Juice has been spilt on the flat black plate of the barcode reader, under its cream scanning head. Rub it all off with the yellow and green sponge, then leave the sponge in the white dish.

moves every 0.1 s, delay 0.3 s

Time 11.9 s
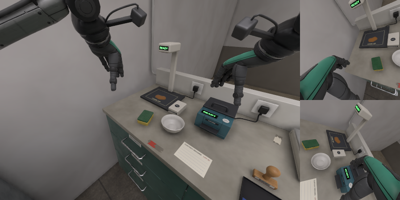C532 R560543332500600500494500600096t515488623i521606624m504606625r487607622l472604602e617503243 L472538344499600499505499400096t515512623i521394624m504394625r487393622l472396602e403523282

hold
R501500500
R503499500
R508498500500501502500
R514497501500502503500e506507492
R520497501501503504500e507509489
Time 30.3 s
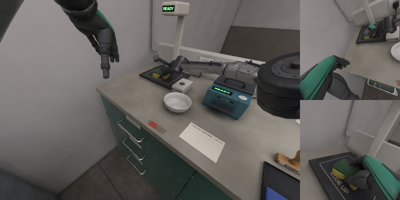C539 R520580411470588537520468593040t521544626i521600624m504598625r487597621l473596607e568527297 L472532332499600499505499400096t515512623i521394624m504394625r487393622l472396602e410536284

R501487496
R502475491
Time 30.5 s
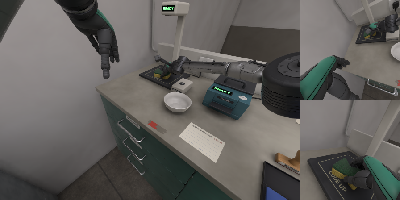C539 R520580411470588536520468593040t521544626i521600624m504598625r487597621l473596607e568527297 L472532332499600499505499400096t515512623i521394624m504394625r487393622l472396602e410536284

R504465481
R506466469e530468484
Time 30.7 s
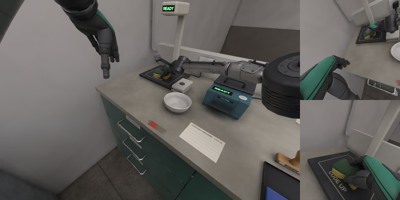C539 R520580411470588536520468593040t521544626i521600624m504598625r487597621l473596607e569526297 L472532332499600499505499400096t515512623i521394624m504394625r487393622l472396602e410536284

R507476457e541476479
R508488449e547489477
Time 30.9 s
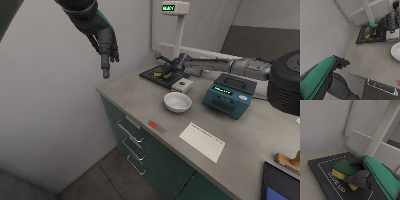C539 R520574409470588536520469593040t520544626i521599625m504598625r487597621l473596607e573521295 L472532332499600499505499400096t515512623i521394624m504394625r487393622l472396602e410536284

R509496446e546495475
R509499445e540496475
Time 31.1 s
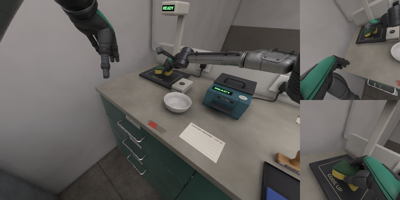C539 R522567400470588537520468593040t520544626i521599625m504598625r487597621l473596607e581515291 L472532332499600499505499400096t515512623i521394624m504394625r487393622l472396602e410536284

R508502445e535495474
R508502445
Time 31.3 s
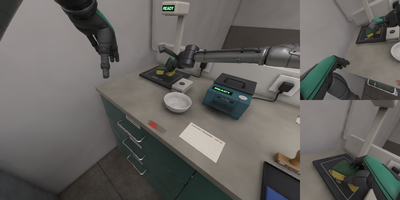C539 R523566392470588537520468593040t520544626i521599625m504598625r487597621l473596607e590515286 L472533332499600499505499400096t515512623i521394624m504394625r487393622l472396602e410536284

R509501445
R509501445e530504472
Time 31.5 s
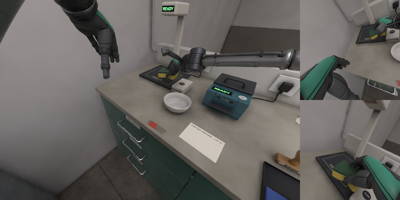C539 R526566378470588537520468593040t520544626i521599625m504598625r487597621l473596607e597514281 L472532332499600499505499400096t515512623i521394624m504394625r487393622l472396602e410536284

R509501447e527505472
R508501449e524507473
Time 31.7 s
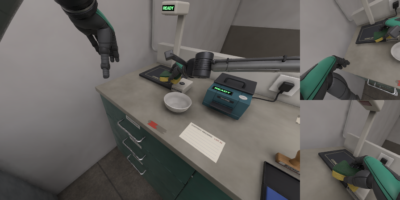C539 R527566370470588537520468593040t520544626i521599625m504598625r487597621l473596607e604514276 L472532332499600499505499400096t515512623i521394624m504394625r487393622l472396602e410536284

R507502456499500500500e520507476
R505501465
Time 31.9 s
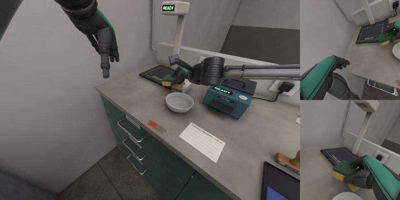C539 R529566359470588537520468593040t520544626i521599625m504598625r487597621l473596607e610515270 L472532332499600499505499400096t515512623i521394624m504394625r487393622l472396602e410536284

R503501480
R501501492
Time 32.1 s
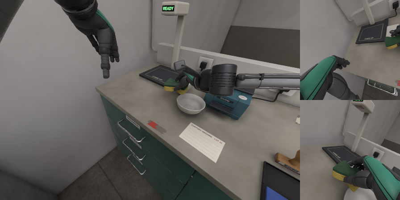C539 R530566349470588537520468593040t520544626i521599625m504598625r487597621l473596607e614517265 L472532332499600499505499400096t515512623i521394624m504394625r487393622l472396602e410536284

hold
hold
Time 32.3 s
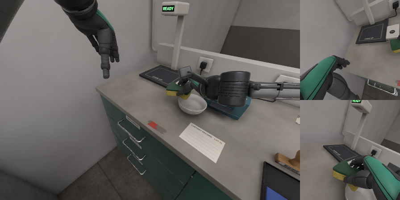C539 R531566343469588537520468592040t520544626i521599625m504598625r487597621l473596607e616518262 L472533332499600499505499400096t515512623i521394624m504394625r487393622l472396602e410536284

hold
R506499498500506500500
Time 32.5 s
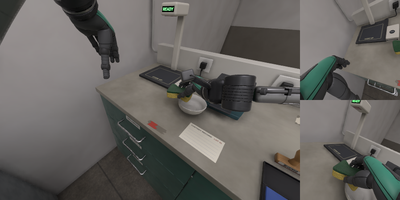C539 R532566342470588537520468593040t520544626i521599625m504598625r487597621l473596607e616518262 L472533332499600499505499400096t515512623i521394624m504394625r487393622l472396602e410536284

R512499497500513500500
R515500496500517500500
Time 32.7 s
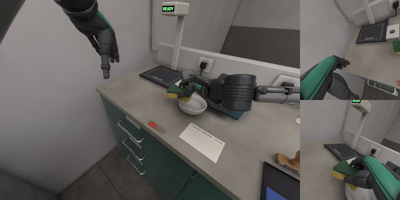C539 R532567342470588537520468593040t520544626i521599625m504598625r487597621l473596607e616518262 L472533332499600499505499400096t515512623i521394624m504394625r487393622l472396602e410536284

R515500496500517500500
R515500496500517500500
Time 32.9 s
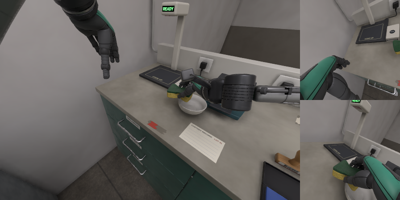C539 R533566342471588538525468592040t520544626i521599625m504598625r487597621l473596607e616518263 L472533332499600499505499400096t515512623i521394624m504394625r487393622l472396602e410536284

R515501497500517500500e492493508
R513510497500515499500e492495510
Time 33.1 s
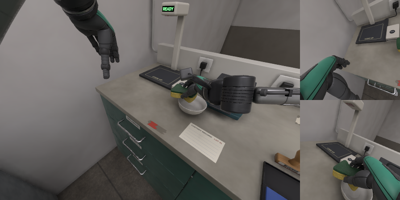C539 R537566341477588542538468587040t520544626i521599625m504598625r487597621l473596607e615518264 L472533332499600499505499400096t515512623i521394624m504394625r487393622l472396602e410536284

R510520498500511499500e492500511
R505525499499506500500
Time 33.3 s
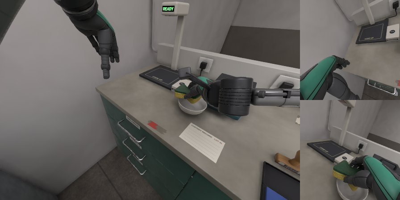C539 R540567340482588544548469582040t520544626i521599625m504598625r487597621l473596607e614517265 L472533332499600499505499400096t515512623i521394624m504394625r487393622l472396602e410536284

R502521500
R501512499
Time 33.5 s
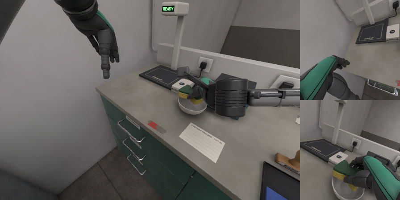C539 R543570340487588546555468577040t520544626i521599625m504598625r487597621l473596607e613516267 L472532332499600499505499400096t515512623i521394624m504394625r487393622l472396602e410536284

R500505499500500499500
hold
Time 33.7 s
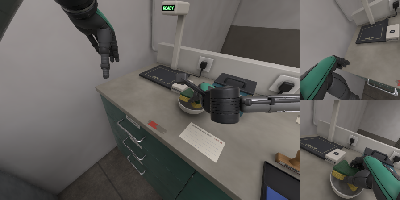C539 R543574340487588546557469576040t521544626i521599625m504598625r487597622l473596607e612517268 L472532332499600499505499400096t515512623i521394624m504394625r487393622l472396602e410536284

hold
hold
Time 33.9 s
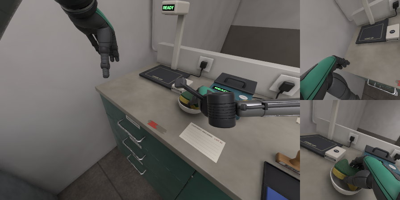C539 R543575340487588546557469576040t521544626i521599625m504598625r487597622l473596607e612518269 L472532332499600499505499400096t515512623i521394624m504394625r487393622l472396602e410536284

Rt499494499i501507499m500513499r500511498l499510495
Rt497494499i501511497m500514498r500513497
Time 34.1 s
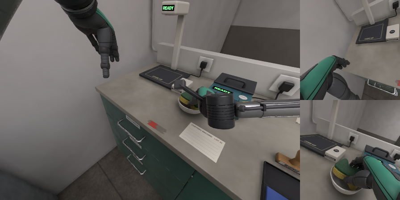C539 R543576340488588546557468576040t521544626i521599625m504598625r487597622l473596607e612518269 L472532332499600499505499400096t515512623i521394624m504394625r487393622l472396602e410536284

R500499500t496493499i501511497m500513498r500512497l498509495
Rt496491499i501509497m500509499r499508498l499504497
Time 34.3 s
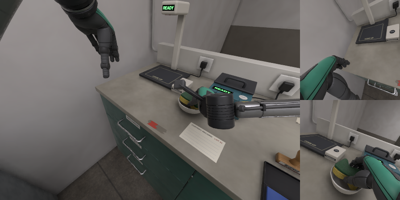C539 R543576340488588546557468576040t520544626i521599625m504598625r487597622l473596607e612518269 L472532332499600499505499400096t515512623i521394624m504394625r487393622l472396602e410536284

Rt497488499r499505499
Rt497489498i500504498m500505500r500504500
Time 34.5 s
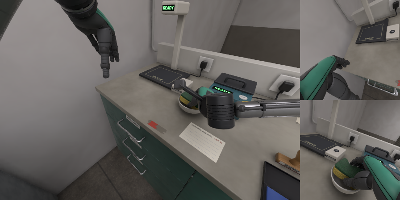C539 R543576340488588546557468576059t518537625i522610622m504611623r487609619l472605602e612518269 L472532332499600499505499400096t515512623i521394624m504394625r487393622l472396602e410536284

Rt497488499m500504500r500504500l499503498
Rt498490499r500504499
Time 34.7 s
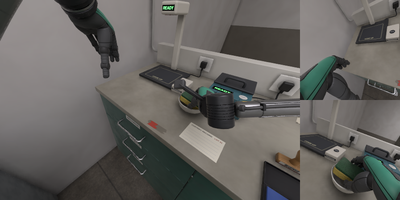C539 R543576340488588546557468576066t517534625i522614621m504615623r487612618l471605602e612518269 L472532332499600499505499400096t515512623i521394624m504394625r487393622l472396602e410536284

Rt499494500r500503499
Rt501499501
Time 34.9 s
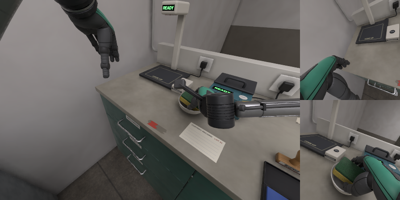C539 R543576340488588546557469576075t515527624i522616620m504618623r486614618l472604602e612518269 L472532332499600499505499400096t515512623i521394624m504394625r487393622l472396602e410536284

Rt501504501
Rt501505501
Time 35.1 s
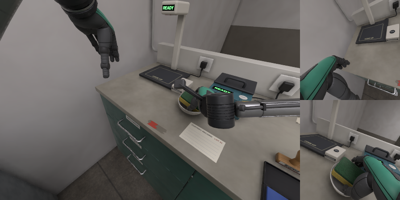C539 R543576340488588546557469576083t514520623i522617619m504620623r486617618l471605602e612518269 L472532332499600499505499400096t515512623i521394624m504394625r487393622l472396602e410536284

hold
Rt501505500
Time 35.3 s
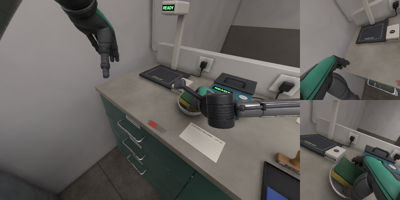C539 R543576340488588546557469576083t514521624i522617619m504620623r486618617l471605602e612518269 L472532332499600499505499400096t515512623i521394624m504394625r487393622l472396602e410536284

R500497499t501505500
R500488499t501503500
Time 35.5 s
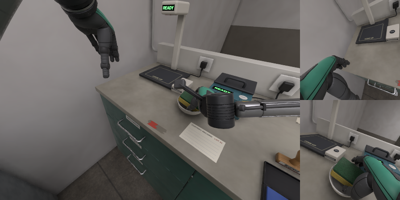C539 R543576340488588545557469576080t515523624i522617619m504620623r487618617l471605602e612518269 L472532332499600499505499400096t515512623i521394624m504394625r487393622l472396602e410536284

R500477499t500498501
R500466499t500498500
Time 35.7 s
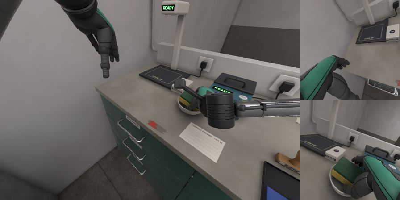C539 R543575340488588545557469576078t515526625i522617619m504620623r487618617l471605602e612518269 L472532332499600499505499400096t515512623i521394624m504394625r487393622l472396602e410536284

R500460499
R500457500t500499499
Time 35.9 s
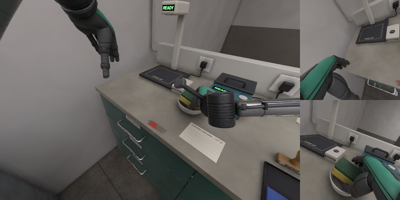C539 R543571339488588546557469576076t516527625i522617619m504620623r487618617l471605602e612517268 L472532332499600499505499400096t515512623i521394624m504394625r487393622l472396602e410536284

R500458500
R500462499e500489493
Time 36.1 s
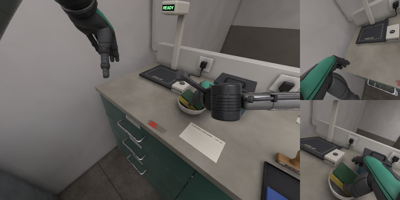C539 R543563339488588546557468576078t515526625i522617619m504620623r487618617l471605602e613515266 L472532332499600499505499400096t515512623i521394624m504394625r487393622l472396602e410536284

R500470499e499489494
R500482499
